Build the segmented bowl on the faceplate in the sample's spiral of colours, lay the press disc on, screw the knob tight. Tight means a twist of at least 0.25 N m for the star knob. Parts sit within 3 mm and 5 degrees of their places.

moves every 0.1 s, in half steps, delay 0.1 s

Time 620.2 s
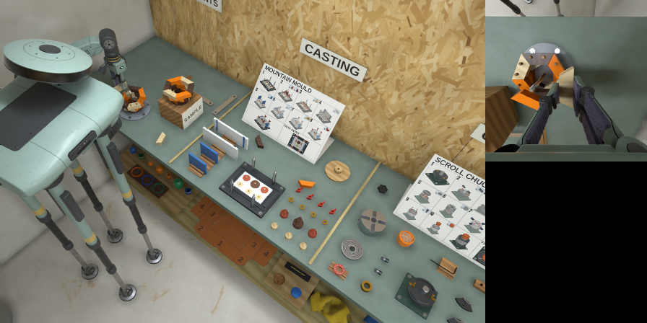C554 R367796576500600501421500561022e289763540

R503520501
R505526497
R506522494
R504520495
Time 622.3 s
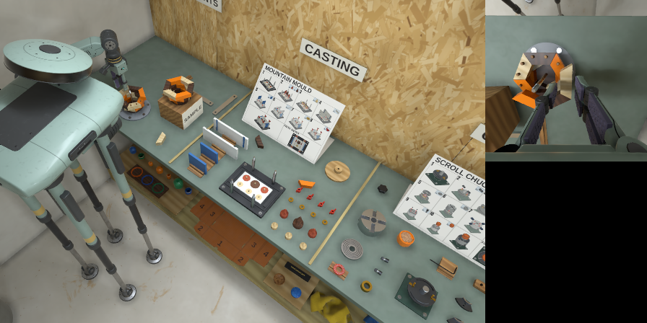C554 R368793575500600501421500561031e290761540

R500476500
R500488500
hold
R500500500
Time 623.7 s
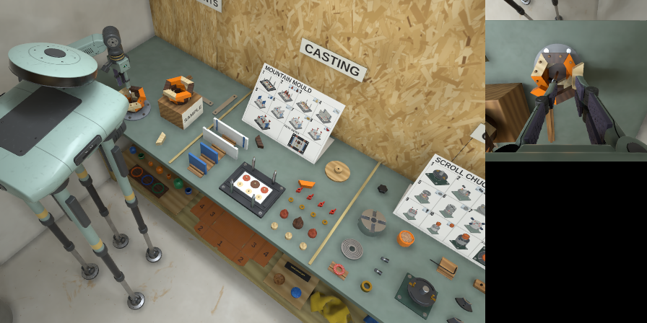C554 R375790569500600500421500561031e298759535

B493469499
B493467499
B492464500
B491462500
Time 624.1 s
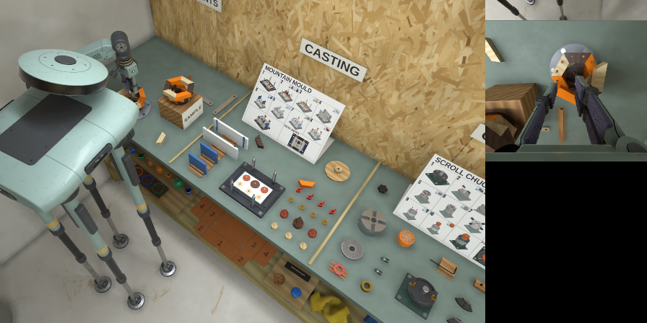C554 R386790561500600500421500561031e309759526

B491459500
B491457500
B490455500
B490454499
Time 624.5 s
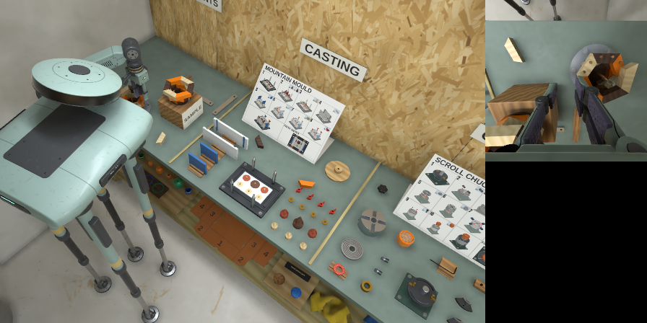C554 R401790550500600500421500561031e323759515

B490453499
B490452500
B489453500
B489454500
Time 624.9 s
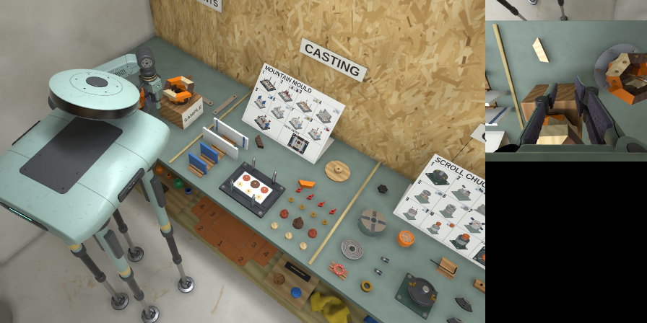C554 R416790537500600500421500561031e338759503

B489454500
B490454500
B491455500
B491458499
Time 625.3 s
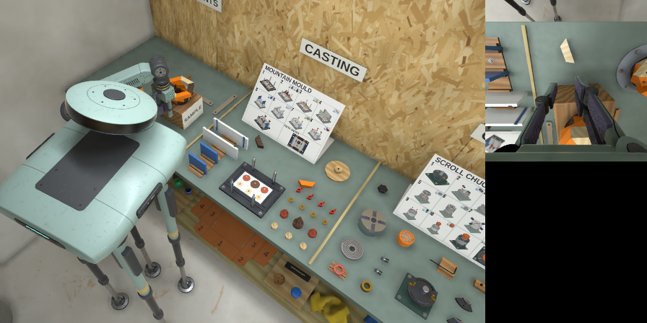C554 R431790525500600501421500562031e353759491

B491461499
B492463500
B493465500
B493467500
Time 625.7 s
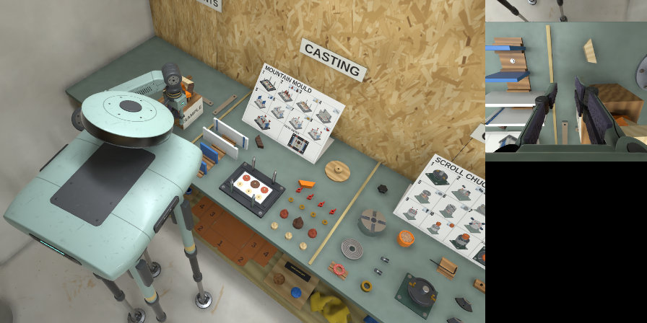C554 R444790516500600500421500562031e366759481

B493471500
B494475500
B495479500
B496482500
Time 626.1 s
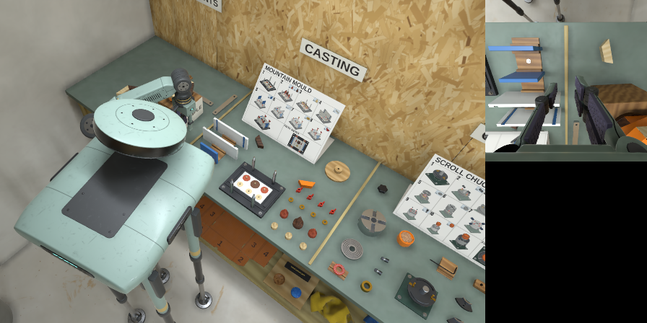C554 R453790508500600500421500562031e375759474

B497486500
B498490500
B499494500
hold
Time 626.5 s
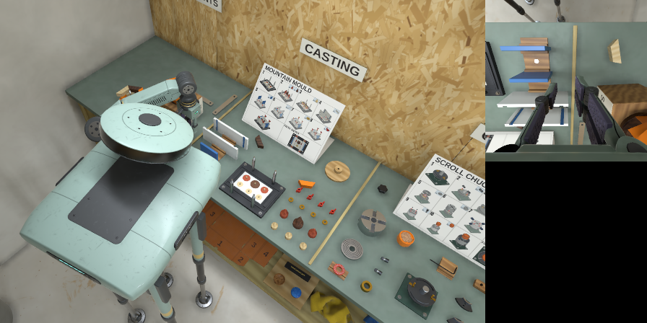C554 R456790506500600500421500562031e378759471

hold
hold
R506488499500502500500
R516474495500504500509
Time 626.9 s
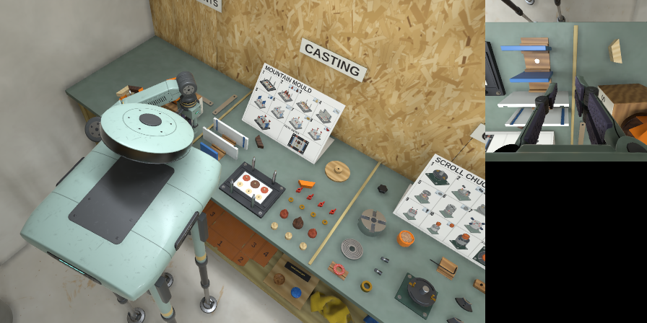C554 R457789506500600500421500562031e379759472

R546466483500510500500
R577470473500518500500e546456544
R606480462500526500500e566446558
R619490457500530500500e581446565
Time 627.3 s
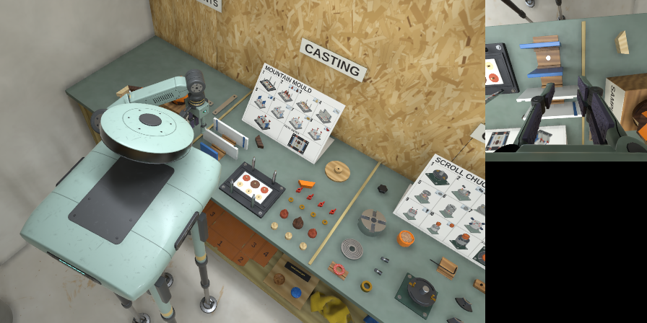C554 R471783501500600501429499571040e388750480

R625500455500530500500e594462580
R628506456499530498500e610484594
R630510455499532498500e623498596
R627514454499532498500e633506589
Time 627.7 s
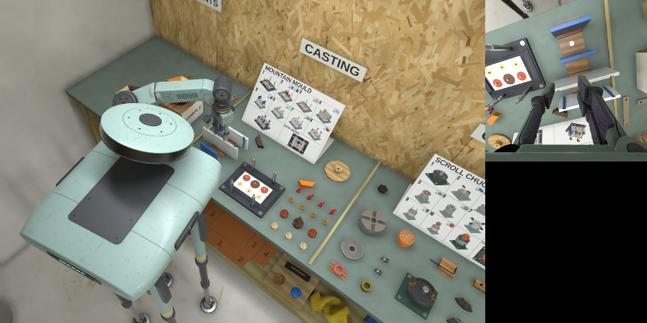C554 R500784490499600501449499586040e409745497

R627516454499532498500e642508577
R626518457499530498500e647516566
R630520455499530498500e650510548
R628522456501530497500e646510530
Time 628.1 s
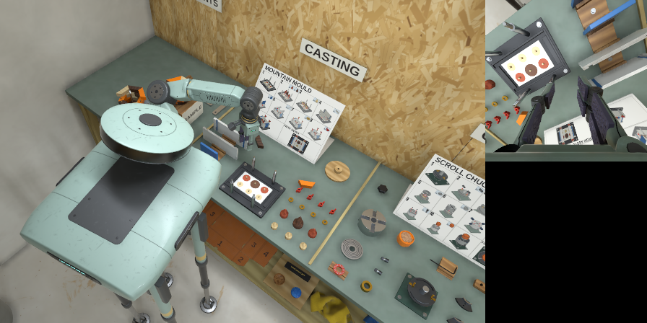C554 R526788481499600500468500595040e440746511

R625522455501530497500e647526522
R624524456499530498500e646530511
R625526458499530498500
R625530458501530497500
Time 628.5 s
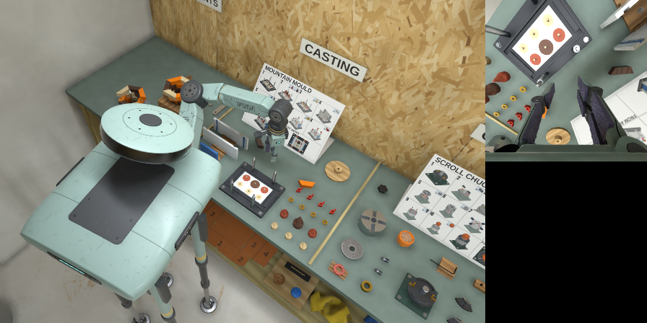C554 R551792472499600500489500599040e469750512

R625534458501530497500
R621540460502530499500
R615548462501528497500
R599556467501524497500
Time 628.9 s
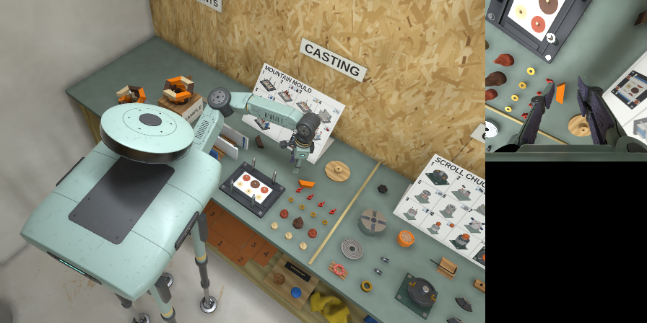C554 R573799464499600500508500600040e495755506

R569558478501518497500
R539558487
R515550498499504498500
R506544501
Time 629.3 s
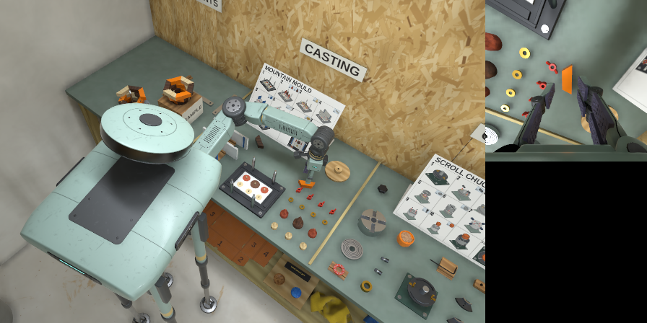C554 R583812461499600500517500599040e504761503

R501532502
R500524500
hold
hold
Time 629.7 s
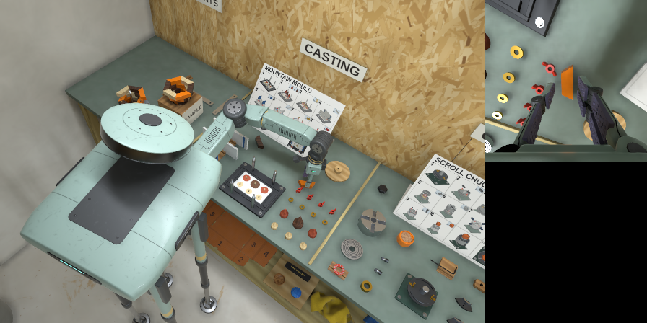C554 R583816461500600500517500599040e504764503

hold
R499508503500498500500
R500520504
R502530503500498500500
R501530502500498500495
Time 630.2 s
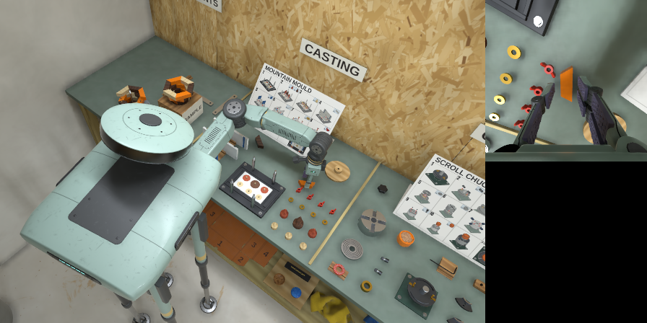C554 R583818461500600500516500599040e504765504

R500526500
R500516500
R500506500
R500502500
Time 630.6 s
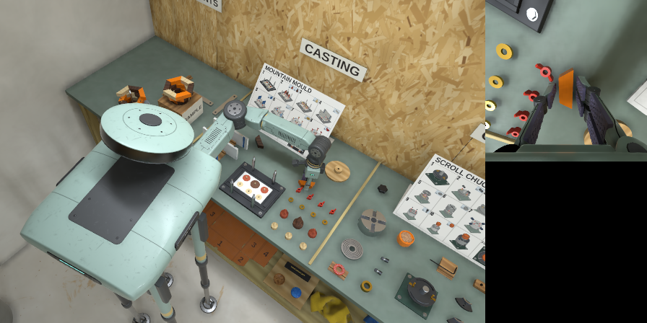C554 R583823462500600500515500599035e504767504

R500500500500500500478
hold
R500500500
hold
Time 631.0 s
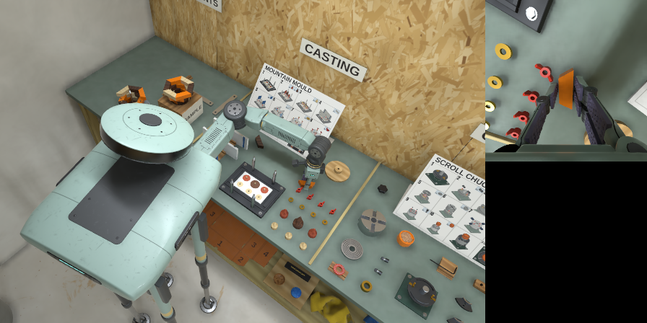C554 R583823461500600500515500599023e504767504

hold
hold
hold
hold
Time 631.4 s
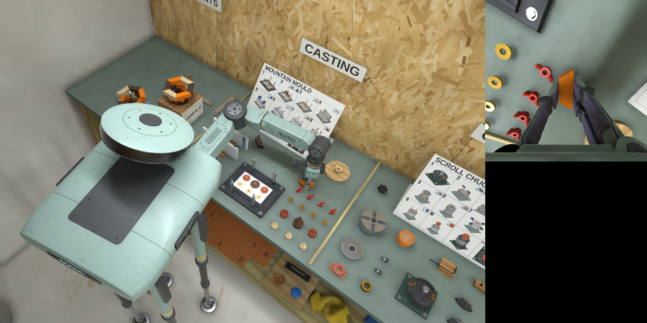C554 R583823462500600500515500599023e504767504

R500486500
R498466501
R492436503500498500500
R482412509500494500500
R453402522500486500500e451444509
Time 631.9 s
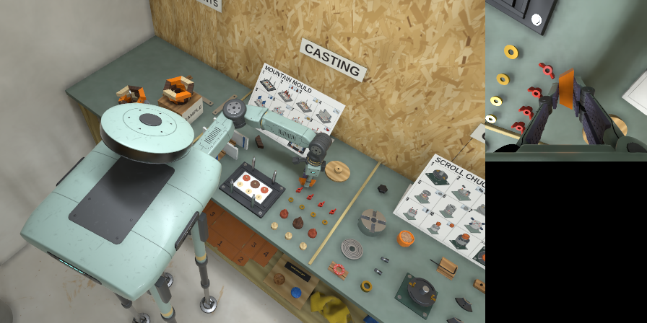C554 R582814462500600500514500599023e502762504

R422408537500478500500
R397428547500472500500
R386446552500468500500
R379462556499466503500
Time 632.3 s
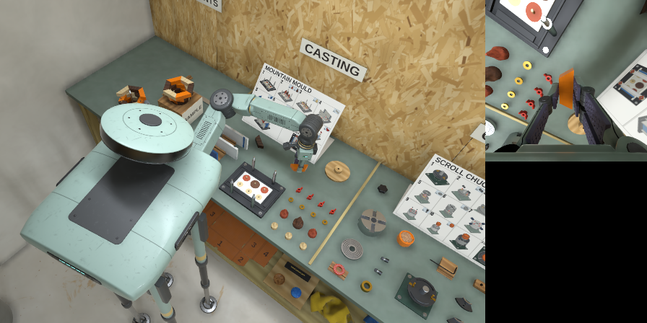C554 R565797470501600500498500600023e482752510

R378470557499466503500
R374476559499466503500e365490518
R373482557499466503500e363494507
R375486556499464503500
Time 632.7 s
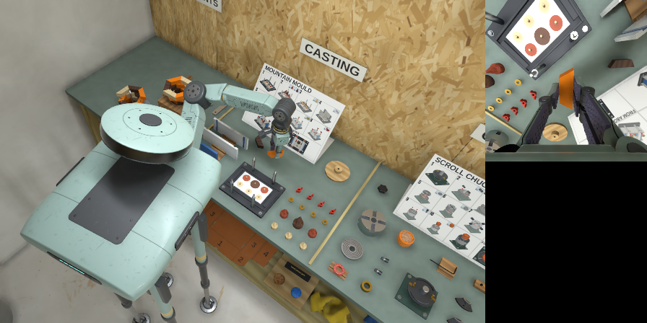C554 R540791481501600501474500597023e455750514

R373486557499464503500
R373484560499464503500
R372484558499464503500e364518471
R376486558498464501500e371516460
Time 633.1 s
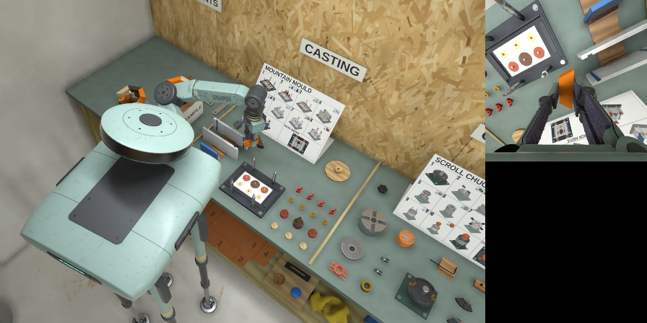C554 R512787494501600500448500586023e427754511

R374486559500464500500e367496434
R374486559501466502500e375494424
R372484558501464502500e388502421
R375484556498466501500e402496415
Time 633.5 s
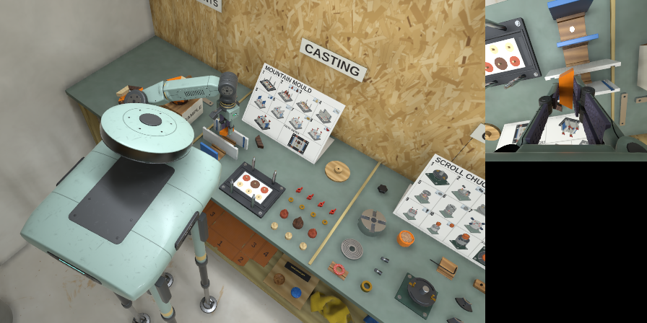C554 R486784506501600501429500570023e401754497

R374486559499464503500e414496414
R374486559501464502500e428494415
R374486559501464502500e439488413
R376486558501466502500e454492425
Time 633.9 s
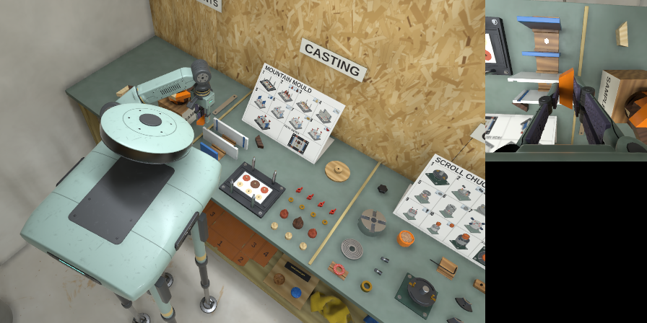C554 R463781516501600500415501553023e386753479

R373486560501464502500e461504442
R376490558500466500500e471512457
R373490560500464500500e476512465
R374492559501464502500e486496466
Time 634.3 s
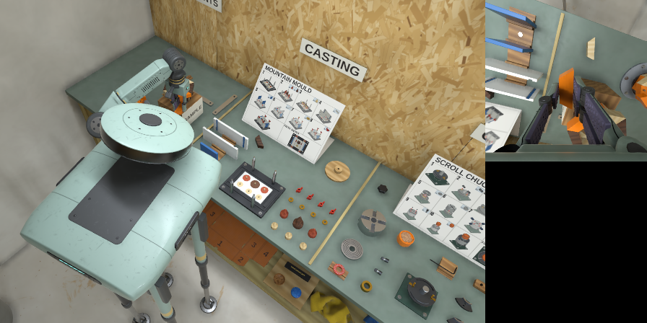C554 R438779528501600500405501531023e379755469

R373492560501464502500e494474464
R377496560501466502500e500478477
R374498559501464502500e501492494
R375502561501464502500e505502511
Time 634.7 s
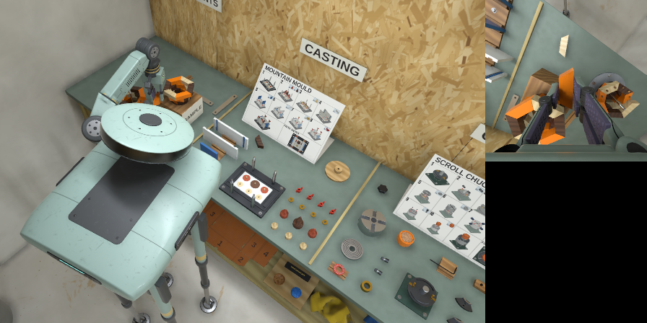C554 R412777540501600500400501505023e378752464

R375504561502466503500
R377510560502466503500
R379518559501466502500
R380530558501466502500
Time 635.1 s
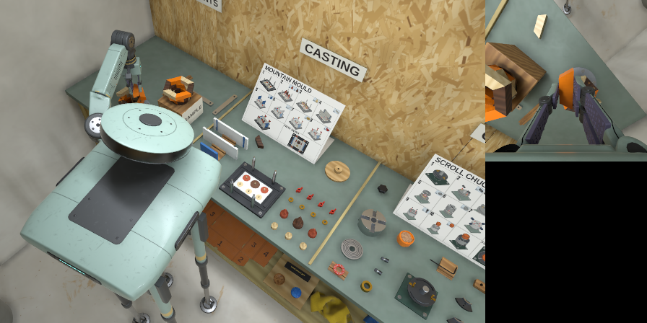C554 R386778552501600500402501481023e381753470

R392542553501470502500
R427552538502478503500
R463556523502488503500
R486554511
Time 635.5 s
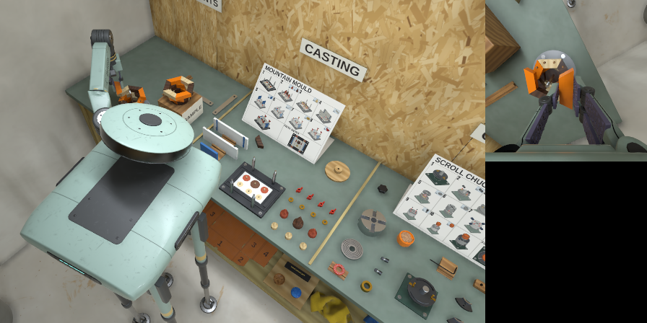C554 R367786560501600500407501463023e383757477

R496546505
R501534502
R501524502
R501512502
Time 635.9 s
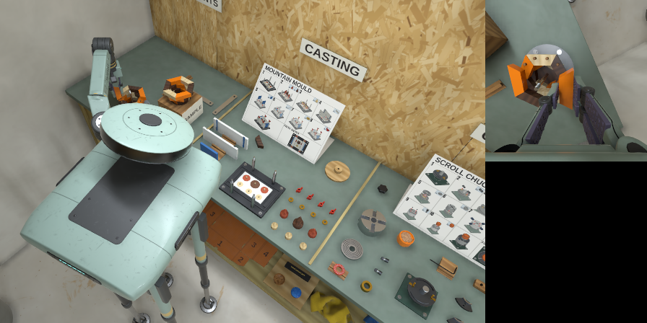C554 R366795561500600501408500462023e380761476

hold
hold
R497510499
R497522499
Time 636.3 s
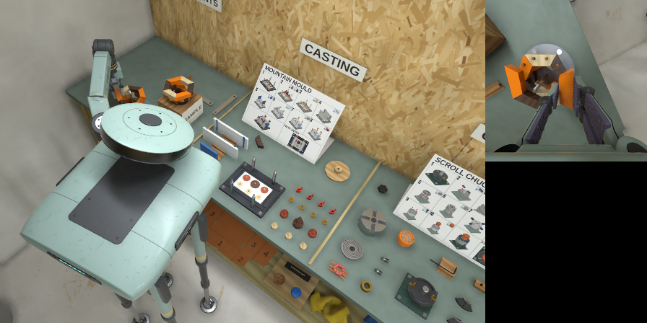C554 R366797561500600501407500462023e380762476

R500528500
R504526502
R504520502
R501518502
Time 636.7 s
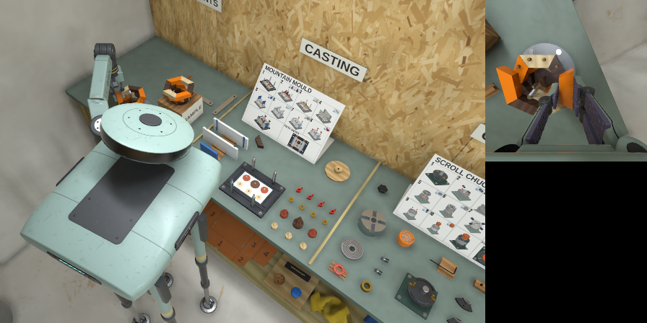C554 R366802562500600501407500462023e379764475

R500516500
R500514500
hold
R500502500
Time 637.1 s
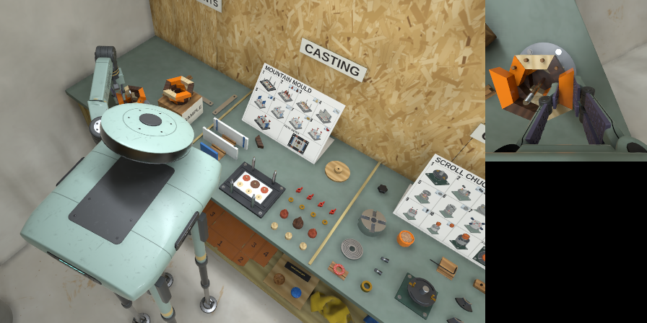C554 R366804562500600501407500462023e378766475

hold
hold
R500502500500500500510
R500502500500500500508
hold
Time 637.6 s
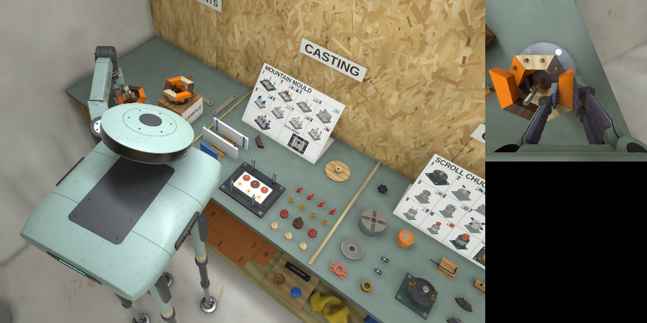C554 R366805562500600500407500462029e378766475

hold
R500488500
R500470500
R505444497500502500500
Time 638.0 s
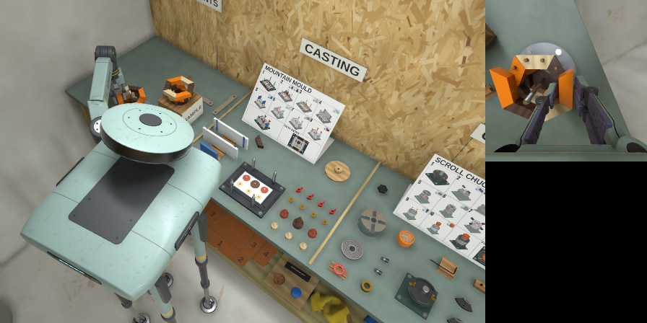C554 R366802562500600501407500462031e379764475

R513420490500504500500
R531412474500512500509
R555430452500520500500
R578460433500530500500
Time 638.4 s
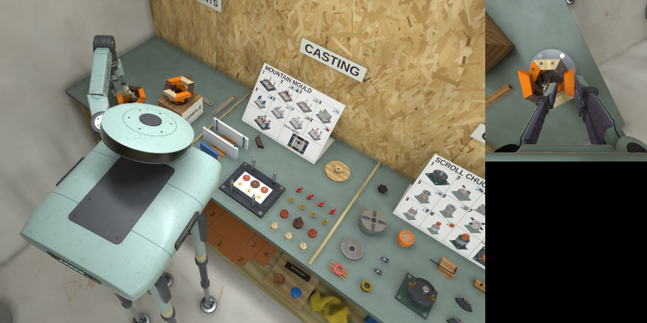C554 R374785555500600501404500472039e380757472

R596492419500536500500
R607516410497540499500
R608530409497540499500
R605538411499540498500e476520442
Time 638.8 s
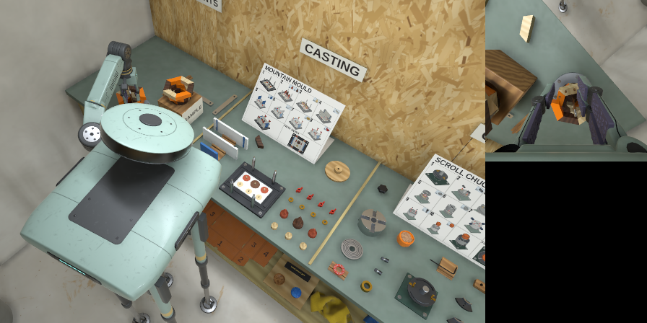C554 R396788537499600501400499499040e373758457

R605544411498540497500
R598554416498538497500
R595566422498536497500
R574572440498528497500
